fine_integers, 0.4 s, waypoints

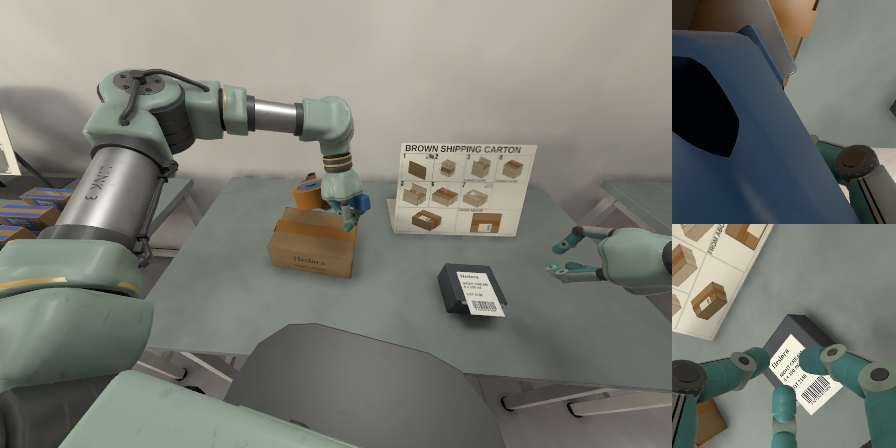R 450 -336 240, 56 15 -82, -79 -22 -57, 24, tips 0 -20 147, 18 10 146, -17 10 146. L 469 83 196, -25 -21 -94, 77 -64 -5, 26, tips 0 -2 136, -35 22 84, 17 11 89. Base. Head 14 45. Camera 105 19 591, 68 17 -71, 25 -97 0
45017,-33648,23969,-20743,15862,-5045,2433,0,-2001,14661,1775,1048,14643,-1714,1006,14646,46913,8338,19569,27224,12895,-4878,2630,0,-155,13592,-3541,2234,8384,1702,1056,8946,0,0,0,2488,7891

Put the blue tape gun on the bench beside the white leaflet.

44993,-33701,23976,-20738,15860,-5053,2405,0,-1917,14593,1750,1175,14654,-1731,1066,14663,46928,8410,19713,27317,12949,-4649,1177,0,-543,13444,1185,-1198,1581,-1999,-1144,2446,-251,-1718,-225,2485,7891
